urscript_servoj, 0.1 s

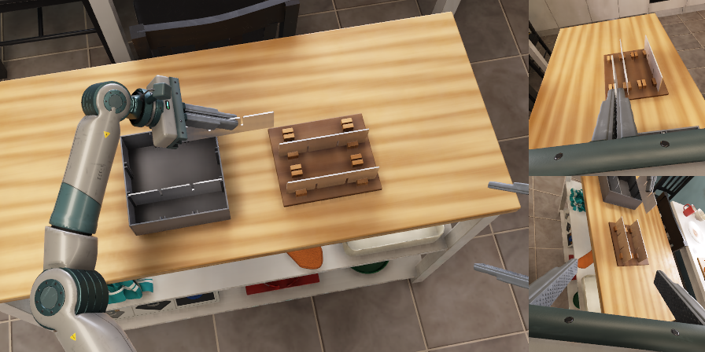R joints 61 64 -14 137 -78 87 -14, 466 -252 1131, 49 56 -67, 87 -26 41, 128. L joints 81 35 -63 59 -59 80 -64, 773 163 1017, 5 -81 -59, -100 -6 0, 2. Torso joints 621. Base. Camera 221 156 2109, 36 -4 -93, -12 -99 0
servoj([1.0613, 1.1252, -0.2372, 2.3889, -1.3572, 1.5225, -0.2456]) # right
rq_move(0) # right
servoj([1.4207, 0.6046, -1.1051, 1.0368, -1.0335, 1.3930, -1.1122]) # left
rq_move(251) # left
set_torso([0.621])
set_base([0.000, 0.000, 0.0000])

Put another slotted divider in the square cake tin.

servoj([1.4094, 0.6804, -1.0844, 0.9966, -1.0064, 1.4780, -1.1934]) # left
rq_move(255) # left
set_base([0.000, 0.000, 0.0002])
